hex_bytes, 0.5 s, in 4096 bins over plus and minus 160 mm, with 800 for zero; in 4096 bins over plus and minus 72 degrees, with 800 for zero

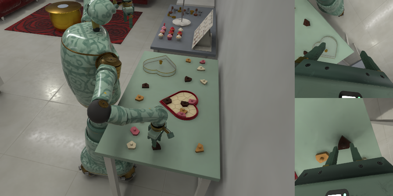R 54 925 680, -1 100 0, -54 0 -84, 38. L -133 623 1491, 0 100 0, -38 0 92, 110. Base. Camera 1842, 0 67 74, 100 -1 0

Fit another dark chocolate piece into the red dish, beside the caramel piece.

8028018CE800800800A8A800800800800800800000800800800
